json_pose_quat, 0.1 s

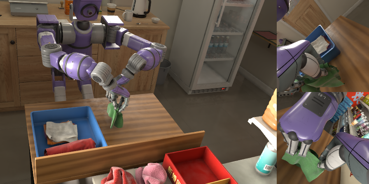R 625 55 156, 4 0 -100, 1 100 0, 0, tips 14 36 125, 19 51 126, 4 50 126, -13 47 122. L 539 57 143, 13 0 -99, 1 100 0, 0, tips 14 -37 125, 19 -51 126, 5 -50 126, -13 -49 122. Base. Camera 1634 -404 927, -75 41 -52, 39 91 16
{"right": {"position": [0.625, 0.055, 0.156], "rotation": [0.018, 0.006, 1.000, 0.000], "gripper": 0.000, "thumb": [0.014, 0.036, 0.125], "index": [0.019, 0.051, 0.126], "middle": [0.004, 0.050, 0.126], "ring": [-0.013, 0.047, 0.122]}, "left": {"position": [0.539, 0.057, 0.143], "rotation": [0.065, 0.006, 0.998, 0.001], "gripper": 0.000, "thumb": [0.014, -0.037, 0.125], "index": [0.019, -0.051, 0.126], "middle": [0.005, -0.050, 0.126], "ring": [-0.013, -0.049, 0.122]}, "base": [0.000, 0.000, 0.000]}

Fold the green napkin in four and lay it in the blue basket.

{"right": {"position": [0.628, 0.027, 0.153], "rotation": [0.014, 0.006, 1.000, -0.001], "thumb": [0.018, 0.062, 0.115], "index": [0.020, 0.035, 0.118], "middle": [0.005, 0.042, 0.122], "ring": [-0.013, 0.046, 0.122]}, "left": {"position": [0.541, 0.030, 0.137], "rotation": [0.064, 0.006, 0.998, 0.000], "thumb": [0.017, -0.061, 0.115], "index": [0.019, -0.036, 0.120], "middle": [0.004, -0.043, 0.123], "ring": [-0.013, -0.048, 0.122]}}
